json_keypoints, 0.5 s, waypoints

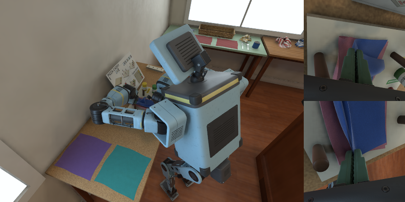R 340 30 863, 24 -34 -91, 54 -74 41, 2. L 514 152 862, 24 -33 -92, 53 -75 40, 2. Base. Camera -288 589 1749, 57 -43 -69, -58 -81 3
{"right": {"points": [311.8, 70.3, 971.9, 334.3, 37.9, 858.1, 346.3, 21.5, 867.3]}, "left": {"points": [485.6, 190.9, 972.1, 519.6, 143.6, 866.6, 508.0, 159.9, 857.8]}, "base": [0.0, 0.0, 0.000]}

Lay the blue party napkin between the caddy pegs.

{"right": {"points": [310.1, 74.2, 968.0, 333.6, 39.9, 855.0, 344.3, 25.2, 863.5]}, "left": {"points": [481.9, 194.9, 966.9, 516.6, 147.0, 862.0, 506.1, 161.9, 853.7]}, "base": [0.1, 0.1, 0.000]}
